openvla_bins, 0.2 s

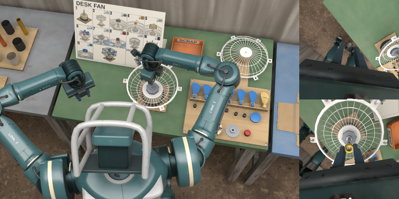R 11 -86 1599, 4 42 91, 42 -83 37, 23. L -264 -15 1510, 3 42 91, 88 -44 18, 29. Base. Camera 1574, -4 -43 -90

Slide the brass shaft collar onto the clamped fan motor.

127 129 131 128 128 128 0 128 128 128 128 128 128 68 128 128 128
